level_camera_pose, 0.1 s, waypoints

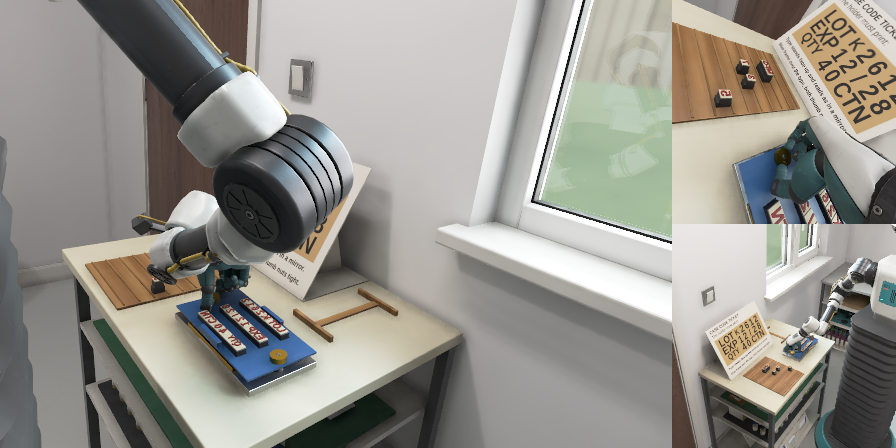R -174 433 742, 0 100 0, 15 0 99, 11, tips 17 28 106, 17 66 107, 7 44 74, -10 40 65, -21 39 59. Base. Camera 458, 4 33 94, 99 -11 0
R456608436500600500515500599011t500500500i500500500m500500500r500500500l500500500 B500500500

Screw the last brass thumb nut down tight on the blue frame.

R456608436500600500544500590000t502517493i503484492m500500496r500500496l501501495
